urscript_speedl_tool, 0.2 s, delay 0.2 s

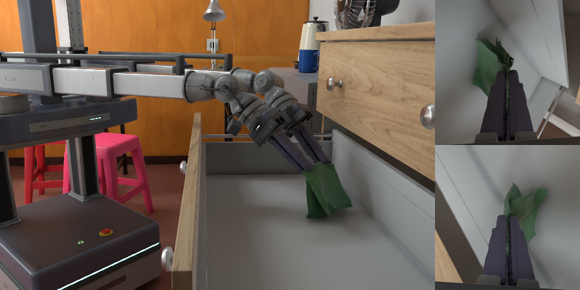R 182 251 758, 64 64 -43, -36 74 56, 3. L 228 250 804, 42 64 -65, 57 -74 -36, 3. Camera 922, 0 26 97, 100 0 0

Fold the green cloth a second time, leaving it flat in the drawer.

speedl(in_tool([0.019, 0.169, -0.024, -0.66, 0.05, -0.01]), a=5) # right
rq_move(242) # right
speedl(in_tool([0.018, -0.169, -0.026, 0.66, 0.05, 0.01]), a=5) # left
rq_move(241) # left
